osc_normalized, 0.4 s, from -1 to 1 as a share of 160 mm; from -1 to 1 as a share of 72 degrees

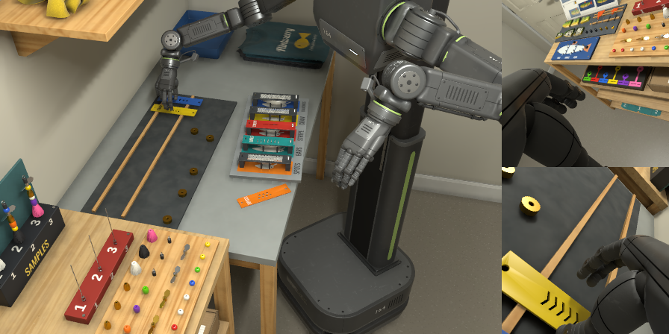R 446 -469 872, 0 2 -100, 69 72 2, 49, tips 13 8 105, 20 69 106, 6 70 106, -9 34 55, -18 33 50. L 381 389 1207, 0 0 -100, -99 -17 0, 81, tips 13 10 103, 18 -89 104, 3 -90 105, -11 -90 102, -24 -88 86. Base. Camera 958 1016 1963, -35 -65 -67, -87 49 -2

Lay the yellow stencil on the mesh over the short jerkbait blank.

[-0.007, 0.005, 0.002, 0.000, 0.000, 0.000, -0.20, 0.000, 0.000, 0.000, 0.000, 0.000, 0.000, 0.000, 0.000, 0.000, 0.000, 0.000, 0.000, 0.000, 0.000, 0.000, 0.000, 0.000, 0.000, 0.000, 0.000, 0.000, -1.00, 0.000, 0.000, 0.000, 0.000, 0.000, 0.000, 0.000, 0.000, 0.000, 0.000, 0.000, 0.000, 0.000, 0.000, 0.000, 0.000, 0.000, 0.000]
